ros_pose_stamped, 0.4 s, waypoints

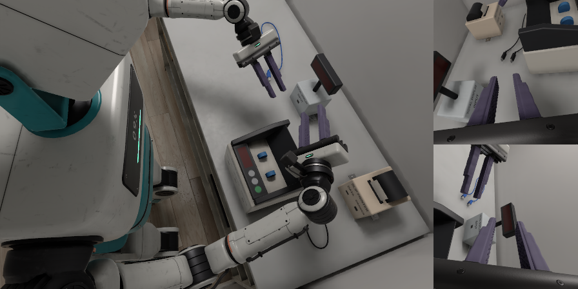R 554 119 240, 28 93 -22, 63 0 78, 36. L 507 258 154, 50 -63 -59, -86 -46 -24, 27. Base. Camera 241 -201 797, 9 40 -91, 99 -8 6
right_pose: {position: {x: 0.5544, y: 0.1189, z: 0.2398}, orientation: {x: -0.354, y: -0.698, z: -0.613, w: 0.108}}
right_gripper: {position: 0.0356}
left_pose: {position: {x: 0.5069, y: 0.2575, z: 0.1538}, orientation: {x: 0.737, y: -0.503, z: 0.431, w: 0.131}}
left_gripper: {position: 0.0268}
base: {forward: 0.0000, left: 0.0000, turn_left: 0.000}

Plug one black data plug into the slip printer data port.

right_pose: {position: {x: 0.5703, y: 0.1007, z: 0.2217}, orientation: {x: -0.186, y: -0.808, z: -0.555, w: 0.061}}
left_pose: {position: {x: 0.5548, y: 0.1959, z: 0.1469}, orientation: {x: 0.730, y: -0.598, z: 0.313, w: 0.110}}
base: {forward: 0.0005, left: 0.0001, turn_left: 0.000}
